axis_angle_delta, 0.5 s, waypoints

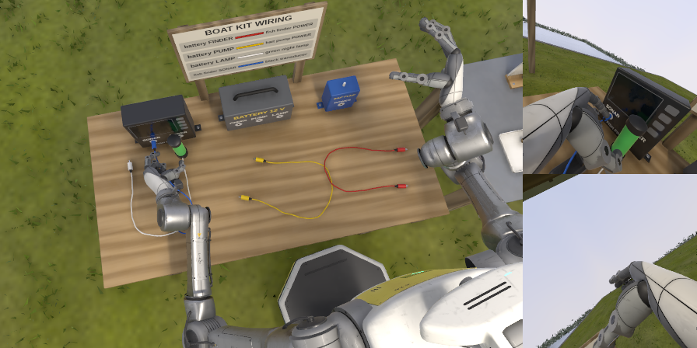R 590 -157 530, 79 60 -8, 58 -72 38, 104, tips 9 -10 133, 25 112 135, 7 113 135, -11 113 131. L 687 460 108, 65 -50 -57, -61 -79 0, 42, tips 12 -11 130, 16 -91 132, 7 -47 80, -11 -43 71. Base. Camera 249 306 1257, 25 -9 -97, -33 -94 0

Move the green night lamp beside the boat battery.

right position: 0.1 -0.1 0.0; rotation: 0.77 -0.61 0.19 0.1
left position: 4.7 -3.6 -2.0; rotation: 0.66 0.00 0.75 0.6; gripper: 4.2; thumb: 0.0 0.0 0.0; index: 0.0 0.1 0.0; middle: 0.0 0.0 -0.1; ring: 0.0 0.0 0.0
base: 0.0 0.0 0.0
